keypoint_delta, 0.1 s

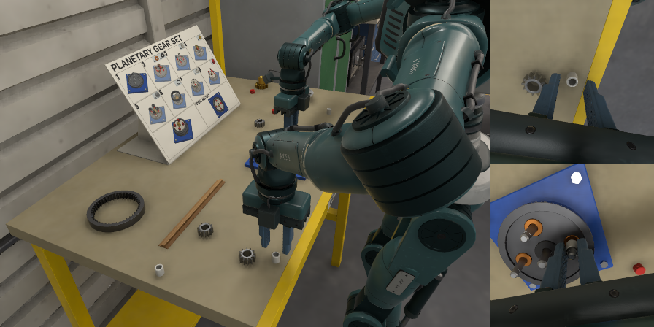R 103 501 907, -1 100 1, 56 0 83, 15. L 36 520 508, 0 100 0, 90 0 -43, 32. Base. Camera 563, -2 55 83, 100 4 0

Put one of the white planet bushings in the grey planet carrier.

R500504500504501506496501494 L500500500500500500500500500 B500500500
